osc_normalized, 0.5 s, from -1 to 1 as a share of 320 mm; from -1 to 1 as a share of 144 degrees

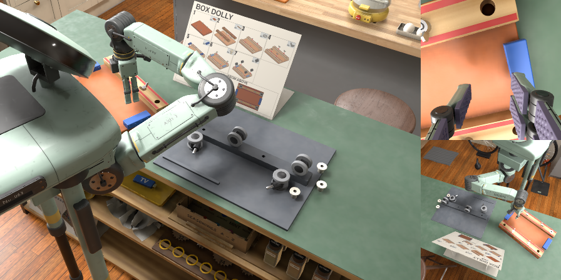R 488 256 995, 1 1 -100, -33 -94 -2, 42. Base. Camera -90 -764 1894, 49 53 -69, 75 -66 2

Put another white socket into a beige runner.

[0.114, -0.419, -0.016, 0.000, 0.000, -0.049, 0.30, 0.000, 0.000, 0.000]
